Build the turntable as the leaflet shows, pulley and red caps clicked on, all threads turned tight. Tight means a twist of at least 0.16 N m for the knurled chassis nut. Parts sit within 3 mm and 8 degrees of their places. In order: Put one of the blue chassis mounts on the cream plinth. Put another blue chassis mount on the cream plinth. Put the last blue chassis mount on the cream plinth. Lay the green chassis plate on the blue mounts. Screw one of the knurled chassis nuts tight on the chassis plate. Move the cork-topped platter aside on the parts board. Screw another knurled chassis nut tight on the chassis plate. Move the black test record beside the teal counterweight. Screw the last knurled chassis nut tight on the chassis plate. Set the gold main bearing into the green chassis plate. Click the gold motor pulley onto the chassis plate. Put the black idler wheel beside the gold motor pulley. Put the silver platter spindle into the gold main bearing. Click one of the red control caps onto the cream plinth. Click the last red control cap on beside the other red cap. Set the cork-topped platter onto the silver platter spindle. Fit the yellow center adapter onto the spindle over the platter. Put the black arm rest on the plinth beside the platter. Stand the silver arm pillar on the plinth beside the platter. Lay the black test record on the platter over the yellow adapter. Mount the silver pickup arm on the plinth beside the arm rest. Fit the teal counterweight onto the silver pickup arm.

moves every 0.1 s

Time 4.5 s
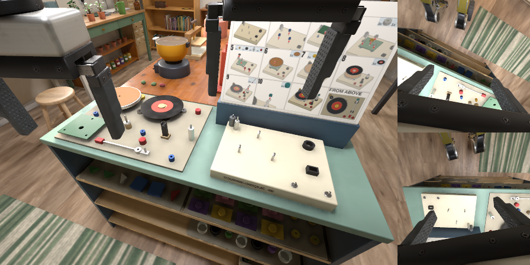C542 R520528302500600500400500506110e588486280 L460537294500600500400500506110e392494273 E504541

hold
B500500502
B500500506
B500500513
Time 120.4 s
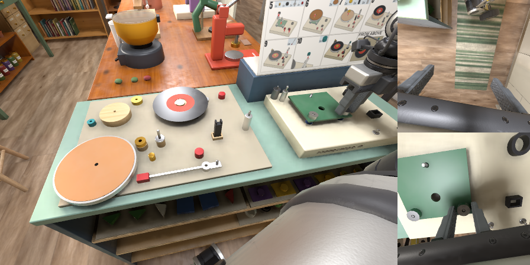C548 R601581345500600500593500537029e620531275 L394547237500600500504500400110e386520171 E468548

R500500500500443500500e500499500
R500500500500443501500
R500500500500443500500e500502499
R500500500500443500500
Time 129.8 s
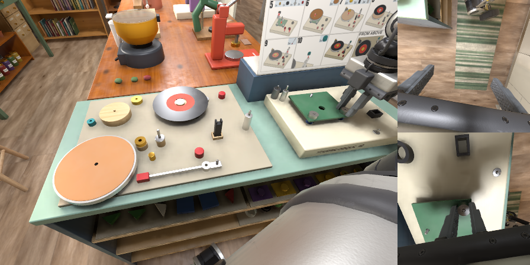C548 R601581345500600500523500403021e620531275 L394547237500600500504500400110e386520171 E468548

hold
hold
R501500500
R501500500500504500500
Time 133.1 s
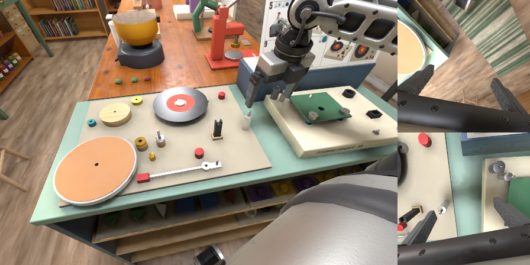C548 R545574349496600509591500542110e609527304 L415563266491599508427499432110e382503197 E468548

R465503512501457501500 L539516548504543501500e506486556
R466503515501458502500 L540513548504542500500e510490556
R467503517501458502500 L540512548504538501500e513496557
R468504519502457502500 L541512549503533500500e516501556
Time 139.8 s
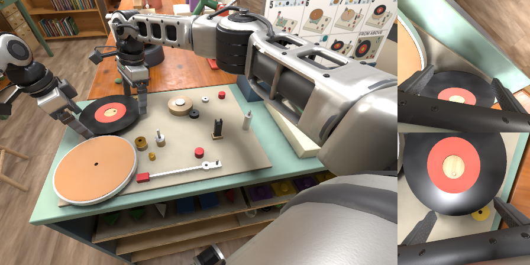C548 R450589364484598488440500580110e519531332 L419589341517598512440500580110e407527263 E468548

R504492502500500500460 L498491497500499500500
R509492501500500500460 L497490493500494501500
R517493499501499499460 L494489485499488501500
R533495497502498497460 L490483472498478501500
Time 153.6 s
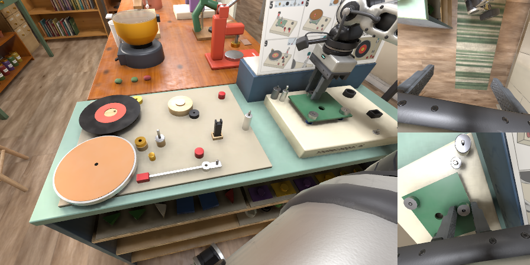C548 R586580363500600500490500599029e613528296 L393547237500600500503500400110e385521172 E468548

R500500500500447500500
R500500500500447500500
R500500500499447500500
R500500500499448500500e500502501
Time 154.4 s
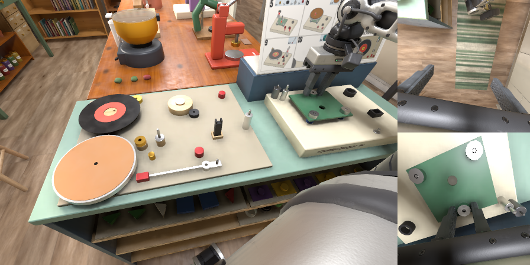C548 R586580363500600500401500488023e613527296 L393547237500600500503500400110e385521172 E468548

R500500500500492500500
R500500500500521500500
R500500500500543500500
R500500500500552500500e500503500 Le499500500
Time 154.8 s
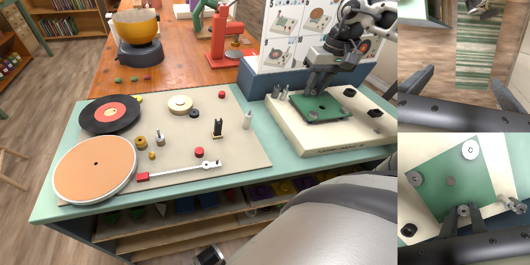C548 R586580363500600500401500512023e613527296 L393547237500600500503500400110e385521172 E468548

R500500500500553500500
R500500500500552500500
R500500500500552500500
R500500500500553500500
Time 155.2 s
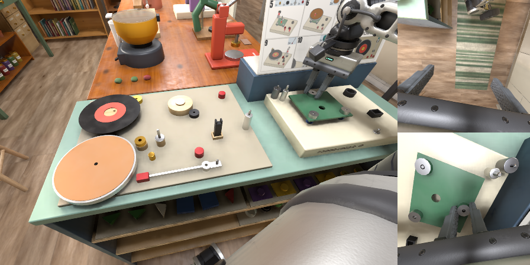C548 R586580363500600500439500579023e613528296 L393547237500600500503500400110e385521172 E468548

R500500500500553500500
R500500500500553500500
R500500500500549500510
R500500500500531500506
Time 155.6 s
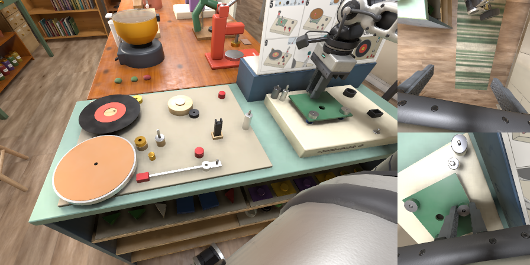C548 R585580363500600500513500599033e613527296 L393547237500600500503500400110e385521172 E468548

R500500500500508500500e500504500 Le499500500
R500500500500479500500
R500500500500457500500
R500500500500448500500
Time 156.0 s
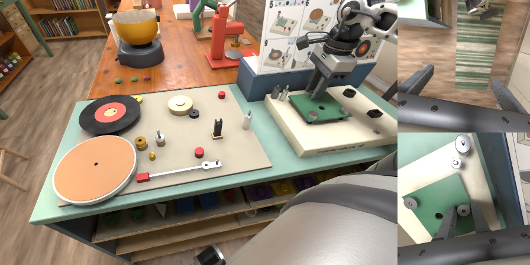C548 R586580363500600500490500599029e613528296 L393547237500600500503500400110e385521172 E468548

R500500500500447500500
R500500500500447500500
R500500500500447500500
R500500500500448500500
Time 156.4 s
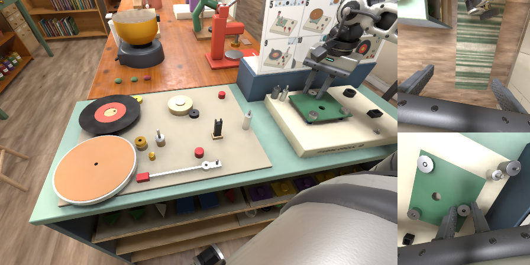C548 R586580363500600500421500561029e613528296 L393547237500600500503500400110e385521172 E468548

R500500500500448500500e500503500 Le499500500
R500500500500447500500
R500500500500451500482
R500500500500469500500
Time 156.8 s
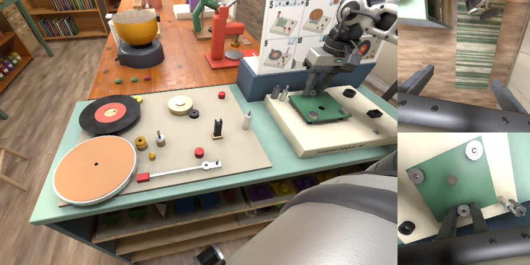C548 R586580363500600500401500488022e613528296 L393547237500600500503500400110e385522172 E468548

R500500500500492500500
R500500500500521500500
R500500500500543500500
R500500500500552500500
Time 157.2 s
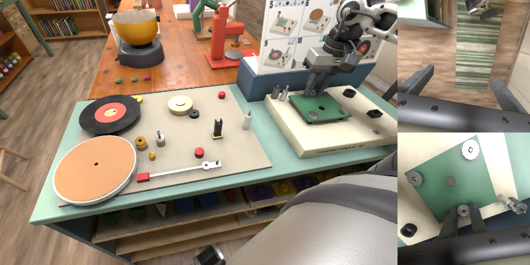C548 R586580363500600500401500512022e613528296 L393547237500600500503500400110e385522172 E468548

R500500500500553500500
R500500500500553500500e500502500
R500500500500553500500 Le501498500
R500500500500552500500e500501500
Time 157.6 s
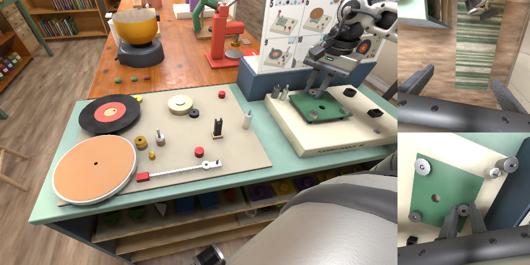C548 R586580363500600500440500580022e613528296 L393547237500600500503500400110e385521172 E468548

R500500500500552500500
R500500500500553500500
R500500500500549500500
R500500500500531500500
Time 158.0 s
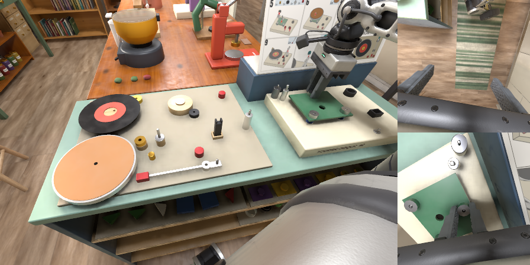C548 R586580363500600500513500599022e613527296 L393547237500600500503500400110e385521172 E468548

hold
hold
hold
R500500500500500500510
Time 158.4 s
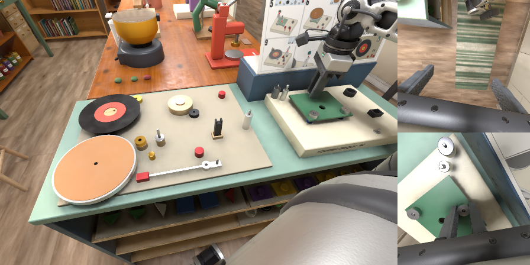C548 R586580363500600500522500597022e613527296 L393547237500600500503500400110e385521172 E468548

R500500500500497500507
R500500500500478500500
R500500500500457500500
R500500500500449500500
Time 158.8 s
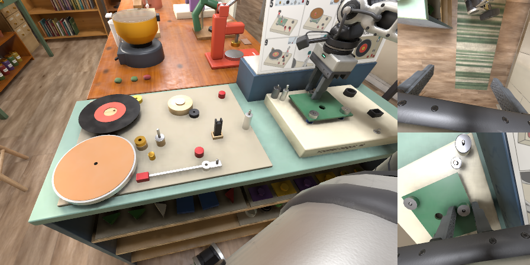C548 R585580363500600500489500599029e613527296 L393547237500600500503500400110e385521172 E468548

R500500500500448500500
R500500500500447500500
R500500500500447500500
R500500500500447500500
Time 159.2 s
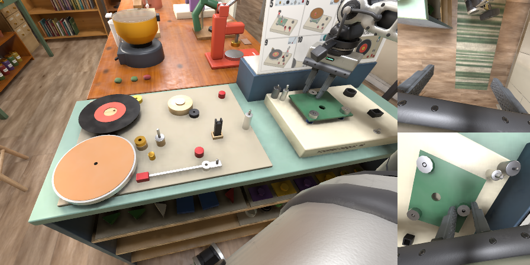C548 R585580363500600500421500562029e613526296 L393547237500600500503500400110e385521172 E468548

R500500500500447500500e501502500
R500500500500447500500
R501500500500451500482
R500500500500470500500
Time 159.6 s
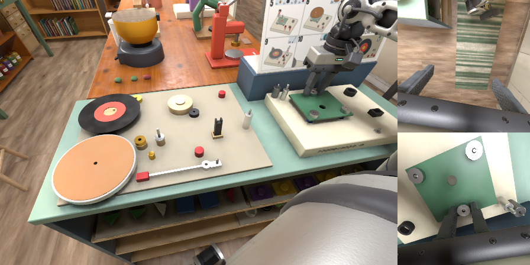C548 R586579363500600500401500488022e613526296 L393546237500600500503500400110e385521172 E468548

R500500500500493500500
R500500500500520500500
R500500500500543500500
R500500500500552500500
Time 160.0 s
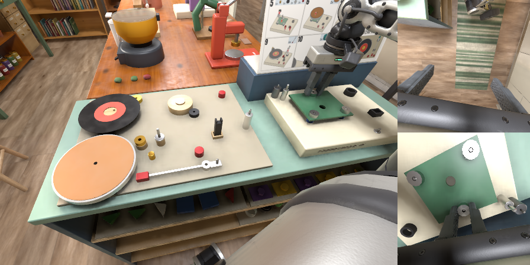C548 R586579363500600500401500512021e613526296 L393546237500600500503500400110e385521172 E468548

R500500500500553500500e500503500 Le499500500
R500500500500553500500
R500500500500552500500
R500500500500552500500
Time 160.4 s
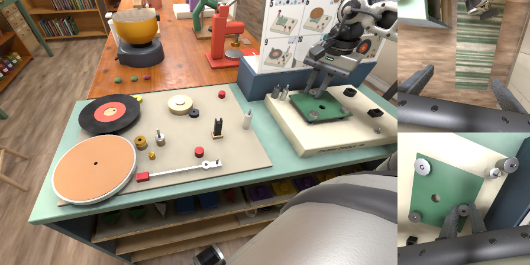C548 R585580363500600500439500580021e613527296 L393546237500600500503500400110e385521172 E468548

R500500500500553500500
R500500500500553500500
R500500500500549500510
R500500500500531500508
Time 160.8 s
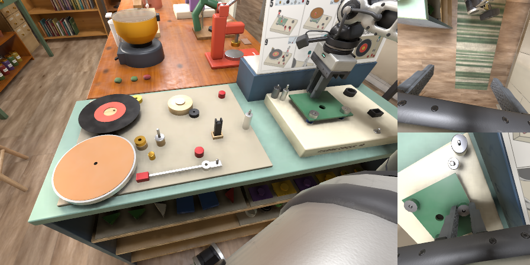C548 R586580363500600500513500599021e613526296 L393546237500600500503500400110e385521172 E468548

R500500500500508500500
R500500500500479500500
R500500500500457500500e501503501
R500500500500448500500
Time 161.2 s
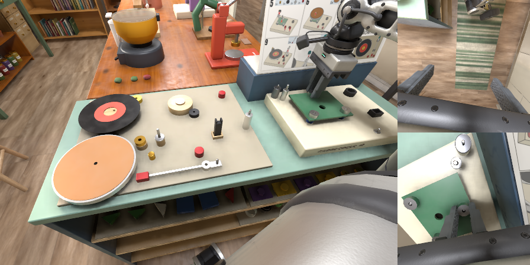C548 R586580363500600500490500599030e613526296 L393546237500600500503500400110e385521172 E468548

R500500500500447500500
R500500500500447500500
R500500500500447500500
R500500500500448500500
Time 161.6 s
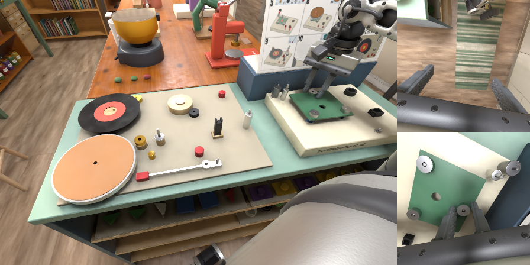C548 R585579363500600500421500561029e613526296 L393546237500600500503500400110e385521172 E468548

R500500500500448500500
R500500500500447500500
R500500500500451500482e500503501 Le499500500
R500500500500469500500
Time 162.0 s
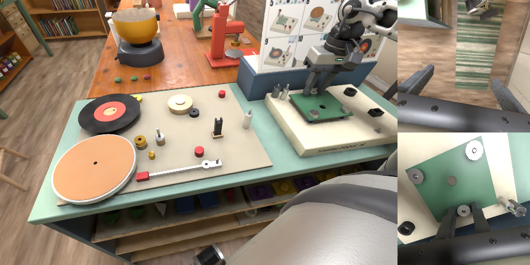C548 R586580363500600500401500488027e613526296 L393546237500600500503500400110e385521172 E468548

R500500500500492500500
R500500500500521499500
R500500500500543500500
R500500500500552500500
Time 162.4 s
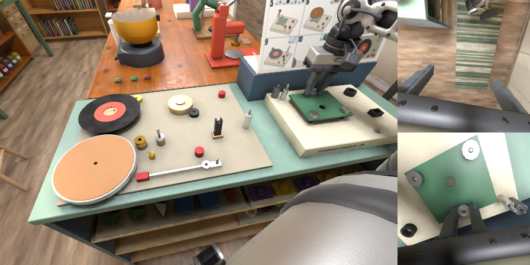C548 R586580363500600500401500512021e613527296 L393546237500600500503500400110e385521172 E468548

R500500500500553500500
R500500500500553500500
R500500500500553500500
R500500500500552500500e500503500 Le499500500
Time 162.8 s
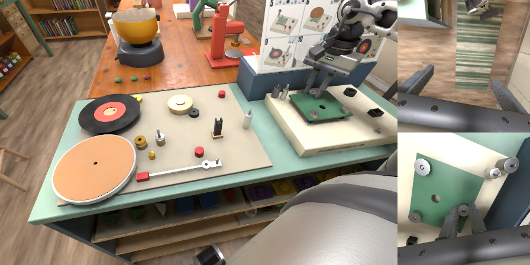C548 R585580363500600500440500580021e613526296 L393546237500600500503500400110e385521172 E468548

R500500500500552500500
R500500500500553500500
R500500500500550500500
R500500500500531500500
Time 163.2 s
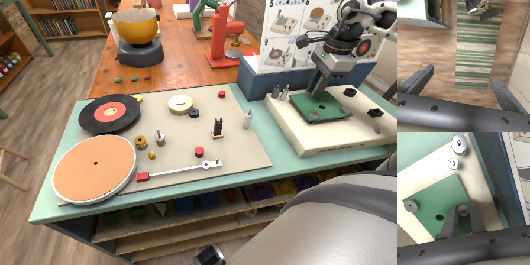C548 R585580363500600500513500599021e613527296 L393546237500600500503500400110e385522172 E468548

hold
hold
R500500500500500500500
R500500500500500500510
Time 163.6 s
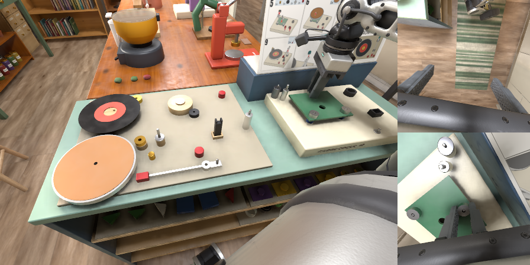C548 R585580363500600500522500597021e613527296 L393546237500600500503500400110e385522172 E468548

R500500500500500500508
R500500500500497500500
R500500500500478500500
R500500500500457500500
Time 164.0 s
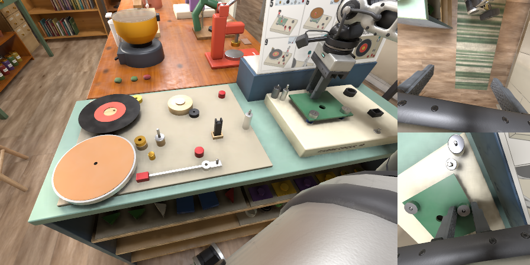C548 R585580363500600500499500600029e613527296 L393546237500600500503500400110e385522172 E468548

R500500500500449500500
R500500500500448500500
R500500500500447500500e501502500
R500500500500447500500
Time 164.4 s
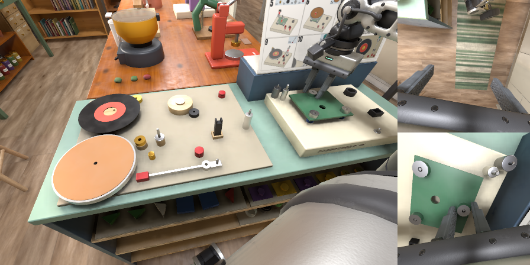C548 R585580363500600500428500569029e613526296 L393546237500600500503500400110e385521172 E468548

R500500500500447500500
R500500500500447500500
R500500500500447500500
R501500500500451500482
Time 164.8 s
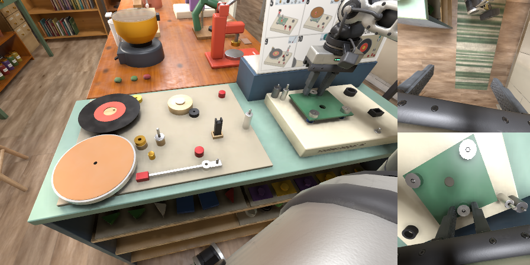C548 R585580363500600500400500496029e613526296 L393546237500600500503500400110e385521172 E468548

R500500500500470500500
R500500500500493500500
R500500500500520500500e500504501 Le499500500
R500500500500543500500 Le502497499
